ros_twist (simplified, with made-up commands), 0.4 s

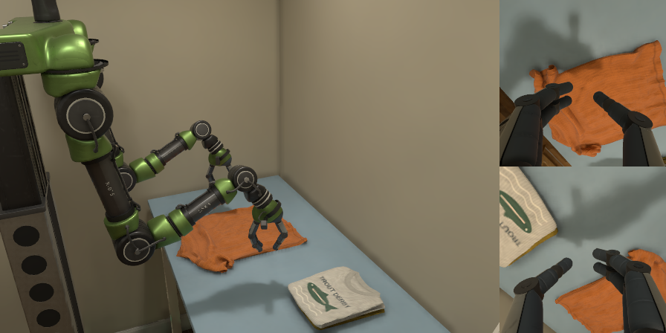R 531 -217 946, -1 0 -100, -91 42 1, 30, tips 0 -24 146, 12 23 147, -12 23 147. L 528 257 944, -1 1 -100, 87 -50 -1, 30, tips 0 24 145, 12 -23 147, -12 -23 147. Base. Camera 111 -1264 1693, 31 87 -39, 94 -35 -3

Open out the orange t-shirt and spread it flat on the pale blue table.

right_twist: {linear: {x: 0.004, y: -0.005, z: -0.003}, angular: {x: 0.01, y: 0.00, z: 0.00}}
right_gripper: {position: 0.030}
right_thumb: {thumb_x: 0.000, thumb_y: 0.000, thumb_z: 0.000}
right_index: {index_x: 0.000, index_y: 0.000, index_z: 0.000}
right_middle: {middle_x: 0.000, middle_y: 0.000, middle_z: 0.000}
left_twist: {linear: {x: 0.005, y: -0.005, z: -0.001}, angular: {x: 0.01, y: 0.00, z: 0.00}}
left_gripper: {position: 0.030}
left_thumb: {thumb_x: 0.000, thumb_y: 0.000, thumb_z: 0.000}
left_index: {index_x: 0.000, index_y: 0.000, index_z: 0.000}
left_middle: {middle_x: 0.000, middle_y: 0.000, middle_z: 0.000}
cmd_vel: {linear: {x: -0.066, y: 0.049}, angular: {z: 0.000}}
